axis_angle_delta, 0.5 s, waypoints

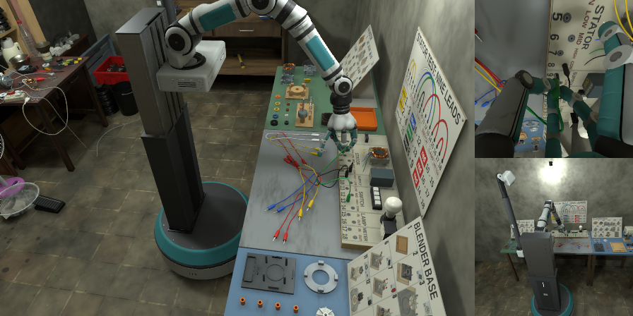R 689 -138 122, 14 -26 -96, 66 -70 28, 6, tips 0 -11 143, 89 -29 145, 8 10 144, -7 7 142, -89 -29 145. Base. Camera 557 -1238 1017, -19 73 -66, 98 20 -7

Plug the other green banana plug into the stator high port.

position: 2.1 0.7 -4.2; rotation: -0.37 0.56 0.74 1.7; gripper: 0.0; thumb: 0.0 1.8 -1.3; index: 0.0 0.0 0.0; middle: -1.2 -1.4 -1.2; ring: 1.0 -0.9 -0.9; little: 0.0 0.0 0.0
base: 0.0 0.0 0.0
